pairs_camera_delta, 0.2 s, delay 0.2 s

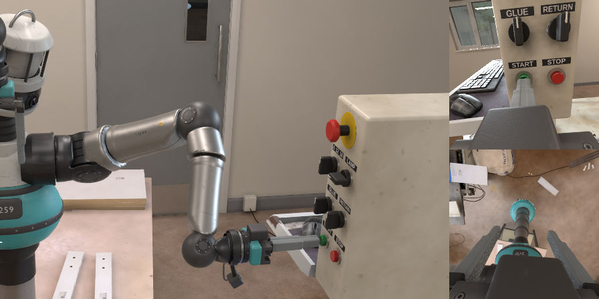R -411 14 1196, -6 92 38, -97 4 -24, 80. L 174 183 1331, 97 -4 24, 24 38 -89, 0. Camera 2089, 6 -92 -38

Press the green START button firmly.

R: position x=+0 y=+0 z=+0 | L: position x=+8 y=+0 z=+2 rotation rx=+0.0 ry=-0.1 rz=+0.0
